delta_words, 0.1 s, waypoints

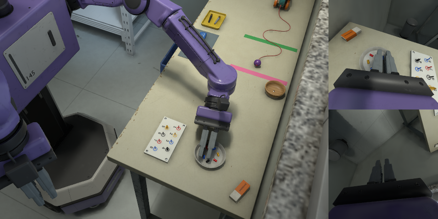R -205 479 178, 14 97 -21, 82 0 57, 11. L 110 718 376, -24 50 -83, -96 0 28, 11. Camera 740, 0 81 59, 100 0 0

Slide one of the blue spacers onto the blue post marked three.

R right 0 tipaway 0 L down 1 tipaway 0
